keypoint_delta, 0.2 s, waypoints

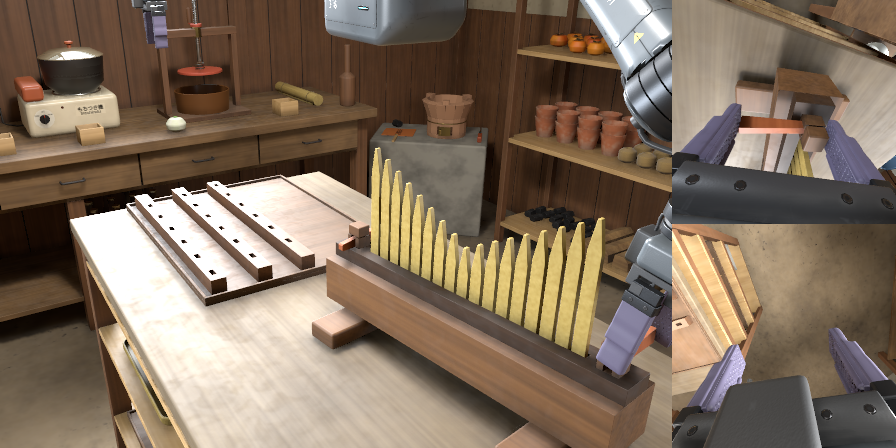R -440 183 1601, 0 100 0, -44 0 90, 94. L 307 366 549, -20 97 9, -77 -10 -62, 88. Base. Camera 1376, 0 39 92, 100 1 0

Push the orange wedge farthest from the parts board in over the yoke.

R500500500 L499499498508501508490499494 B500500500
